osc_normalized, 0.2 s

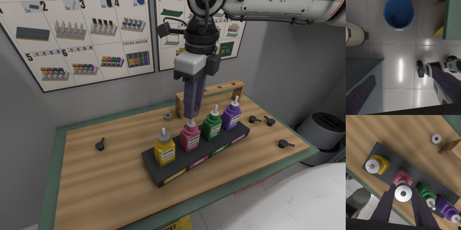R 403 -274 221, 1 0 -100, 42 -91 0, 36. L 250 360 98, 0 0 -100, 0 -100 0, 128. Base. Head -32 42. Camera 141 -45 507, 63 -40 -67, -53 -85 0

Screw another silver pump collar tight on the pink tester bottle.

[-0.007, -0.003, -0.079, -0.002, 0.006, 0.031, 0.68, 0.000, 0.000, 0.000, 0.000, 0.000, 0.000, -1.00, 0.000, 0.000, 0.000, 0.000, 0.000]
